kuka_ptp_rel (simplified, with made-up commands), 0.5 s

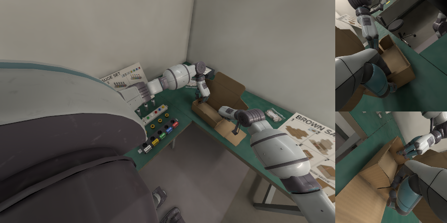R joints 61 21 -69 89 45 -47 -32, 717 127 851, 47 -4 -88, 8 100 0, 0, tips 24 47 133, 28 65 135, 9 56 79. L joints 51 40 -32 72 83 -89 -82, 697 342 858, 0 4 -100, 7 100 4, 0, tips 23 -40 153, 26 -64 151, 9 -56 82. Torso joints 543. Base. Camera 110 56 1514, 40 46 -80, 75 -66 0

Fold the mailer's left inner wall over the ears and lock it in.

R: GRIP(0.5)
L: PTP_REL {A1 -0.73, A2 -0.74, A3 3.06, A4 -4.04, A5 5.65, A6 -1.09, A7 -4.01}
L: SET_thumb({thumb_x 0.0, thumb_y -1.1, thumb_z -0.3})
L: SET_index({index_x 0.3, index_y 3.1, index_z -1.1})
L: SET_middle({middle_x 0.0, middle_y -0.6, middle_z -3.2})
